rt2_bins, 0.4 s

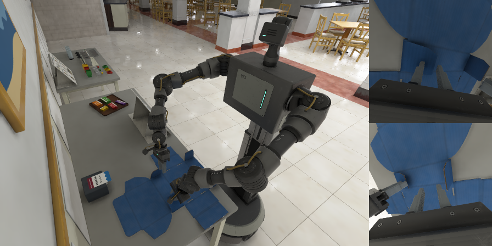R 575 -116 886, 10 26 -96, 4 -97 -26, 30. L 581 23 820, 12 -40 -91, 4 -91 41, 30. Base. Camera 866 530 1764, -44 -66 -62, -84 54 3

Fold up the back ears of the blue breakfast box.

0 61 111 130 110 120 128 178 131 141 174 163 135 126 185 128 128 128
